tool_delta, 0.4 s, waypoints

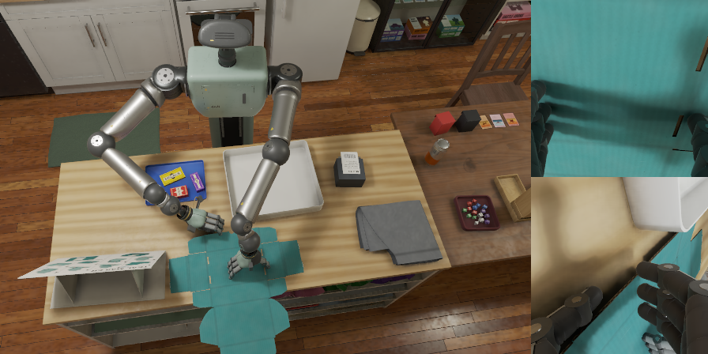R -136 1549 631, 69 71 -10, 71 -70 -10, 33, tips 0 -26 145, 23 25 146, 0 25 146, -23 25 146. L 2 1566 472, 0 99 -12, 99 2 16, 126, tips 0 77 144, 23 -76 146, 0 -74 147, -23 -74 147. Base. Camera 1584, 4 87 49, 100 -4 0

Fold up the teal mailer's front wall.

R453522476492511490499t500501500i500500500m500500500r500500500 L508500524498500502492t500495503i500512505m500500500 B500500500
